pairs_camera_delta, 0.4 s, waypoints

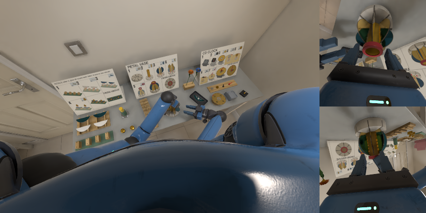R 201 21 799, -81 -19 56, -46 80 -38, 40. L 103 -25 807, 27 11 96, -77 -58 28, 74. Base. Camera 857, 0 -43 -90

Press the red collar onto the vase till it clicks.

R: position x=+13 y=+3 z=-8 grip=+40 | L: position x=-3 y=-7 z=-23 rotation rx=+0.0 ry=-0.2 rz=+0.1 grip=+9 | base forward=+0 left=+0 turn_left=+0.0
